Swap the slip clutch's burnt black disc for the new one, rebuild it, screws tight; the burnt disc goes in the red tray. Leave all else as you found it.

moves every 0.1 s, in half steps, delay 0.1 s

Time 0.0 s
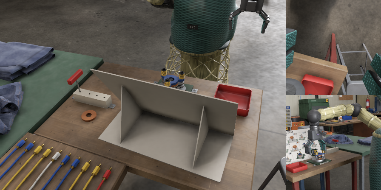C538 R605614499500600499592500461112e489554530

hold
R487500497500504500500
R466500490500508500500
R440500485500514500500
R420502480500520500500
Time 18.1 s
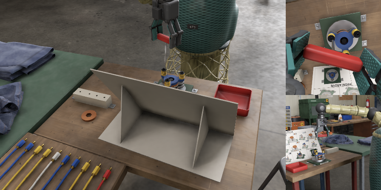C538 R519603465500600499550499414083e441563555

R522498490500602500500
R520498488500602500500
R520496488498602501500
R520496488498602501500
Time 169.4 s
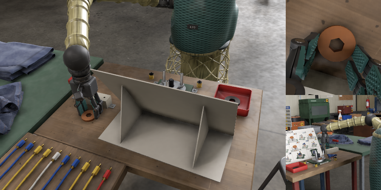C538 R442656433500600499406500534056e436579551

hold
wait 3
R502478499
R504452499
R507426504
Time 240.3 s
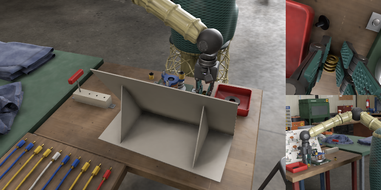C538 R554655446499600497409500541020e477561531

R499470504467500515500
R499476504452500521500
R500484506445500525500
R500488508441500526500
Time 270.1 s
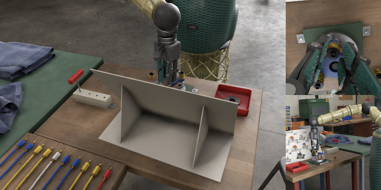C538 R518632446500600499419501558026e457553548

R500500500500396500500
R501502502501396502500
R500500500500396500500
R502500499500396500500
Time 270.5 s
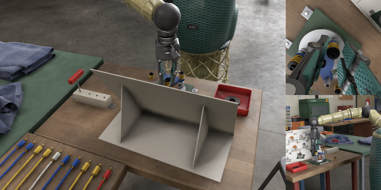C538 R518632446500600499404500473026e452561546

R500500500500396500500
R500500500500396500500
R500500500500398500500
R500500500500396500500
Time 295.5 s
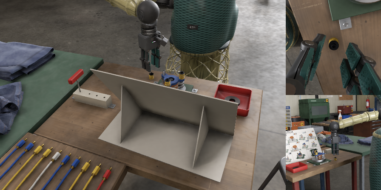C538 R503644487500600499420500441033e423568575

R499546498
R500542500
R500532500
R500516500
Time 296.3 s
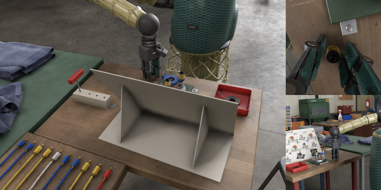C538 R503655487500600499419500441025e423572573

hold
hold
hold
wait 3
R500478500500498500500
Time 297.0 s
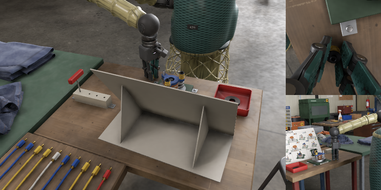C538 R503655487500600499419500441018e423572573

R502458499500492500500
R505446495500474500500
R508444485500452500500
R513450478500430500500e508504483
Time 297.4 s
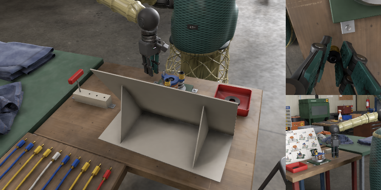C538 R503646486500600499429499430018e424569573

R516456475501412502500e508512477
R515460473501402502500
R517458472500400500500
R517456471500398500500
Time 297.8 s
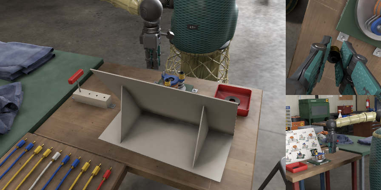C538 R507636481500600499489499401018e426571568

R517458471500398500500
R517462472500398500500
R517466472500400500500
R517476472500398500500e516518469
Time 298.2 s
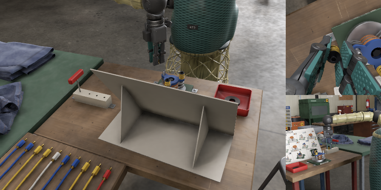C538 R510627474500600500562500422018e430573562

R517488472500398500500e514526467
R515498473498400501500e512528470
R515500473498406501500e513526472
R515504479500420500500
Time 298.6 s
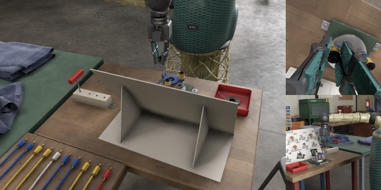C538 R513624468500600500599500487018e433579555

R512508482500436500500
R506516490498462501500
R501522498498484501500
R502516499500494500500
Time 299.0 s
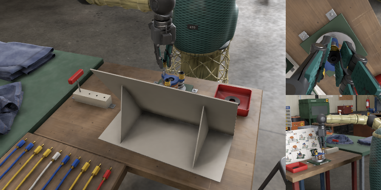C538 R515627465500600499596500526018e434582552

R502506499
hold
hold
R500506500
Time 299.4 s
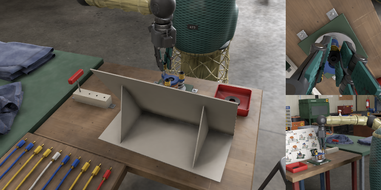C538 R516629465500600499596500528018e434583552

R500514500
R500518500
R500518500
R500516500
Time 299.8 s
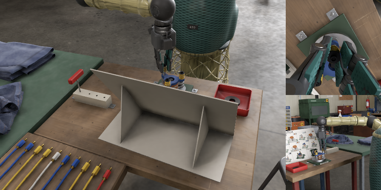C538 R515632465500600500596500528018e434584552

R500512500
R500510500
R500510500
R500508500
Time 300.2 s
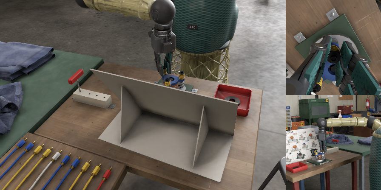C538 R515635465500600500596500528018e433585552

R500502500500500500510
R500500500500500500507
hold
hold
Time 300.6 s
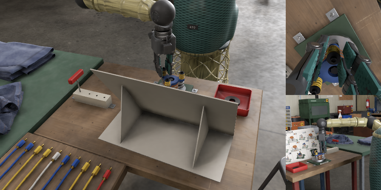C538 R515635465500600499596500528026e433586552

hold
hold
R500486500
R500474500
R502480501
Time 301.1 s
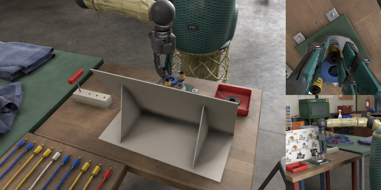C538 R515633465500600499596500528026e434584552

hold
R500500500
R500498500500500500475
hold
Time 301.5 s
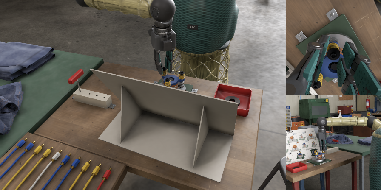C538 R515632465500600499596500528025e434584552

hold
hold
R500500500500508500500
R500500500500544500500
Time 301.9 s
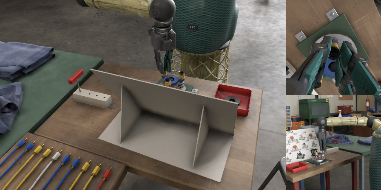C538 R515632465500600499597500526017e434584552

R500500500500584500500
R500500500500600500500e504482505
R500500500500604500500
R500500500500604500500
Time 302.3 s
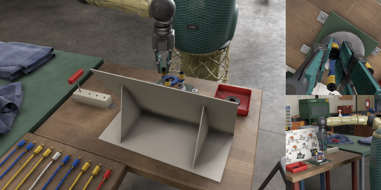C538 R515632465500600499594500466017e435579553

R500500500500604500500
R500500500500604500500
R500500500500602500500e505478505
R500500500500604500500
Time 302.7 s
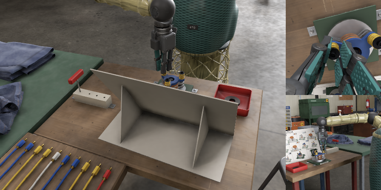C538 R516632465500600499533499405017e436573555

R500500500500604500500
R500500500500604500500
R500500500500604500500
R501500502500604500500
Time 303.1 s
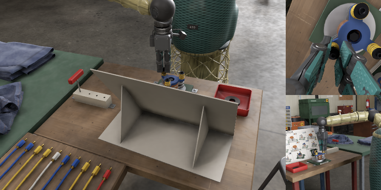C538 R516632465501600499464499407017e438566556

R501500502502604499500
R501500502502604499500e514470507
R501500502500604500500
R501500502501604502500
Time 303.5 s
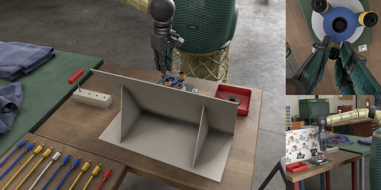C538 R516632465501600499405500469017e441559558

R501500502502604501500
R501500502500604500500
R501500502500608500500
R501500502500610500500
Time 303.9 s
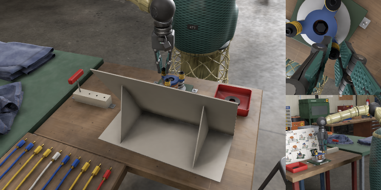C538 R516632465501600499412501548017e447550560

R502500501502608501500e531460506
R502500501502608501500
R500500500500610500500
R500500500498608501500
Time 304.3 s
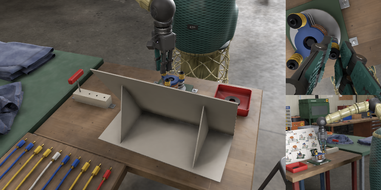C538 R516632465500600499476501597017e454541562

R500500500500608500500
R500500500501610502500
R500500500501610502500
R500500500500600500500
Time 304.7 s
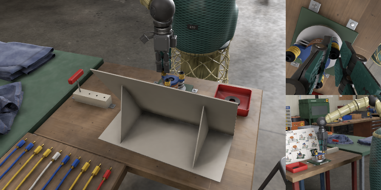C538 R516632465500600499547501588017e465530564

R500500500500560500500
hold
hold
R500500500500500500510
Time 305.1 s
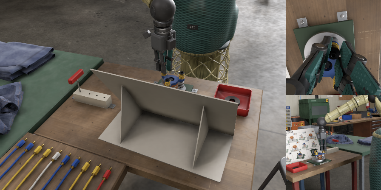C538 R516632465500600499576500565017e470527565

R500500500501500502509
hold
R502500499500470500500
R501500502500426500500
